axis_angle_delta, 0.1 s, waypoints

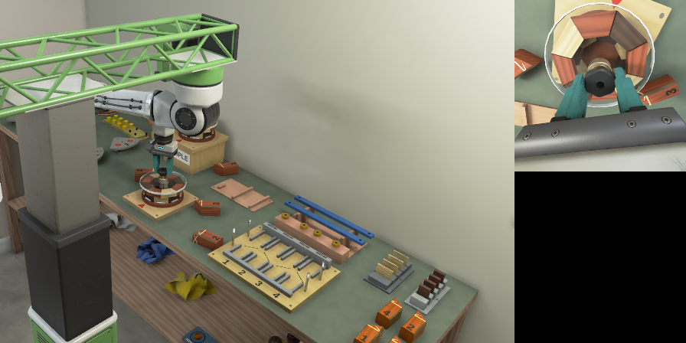R 532 363 135, 0 0 -100, -43 90 0, 41. Base. Camera -645 -992 1126, 70 54 -48, 65 -76 10

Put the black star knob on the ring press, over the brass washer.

position: 0.0 0.0 -0.1; rotation: 0.00 0.01 -1.00 50.7; gripper: 3.2
base: 0.0 0.0 0.0
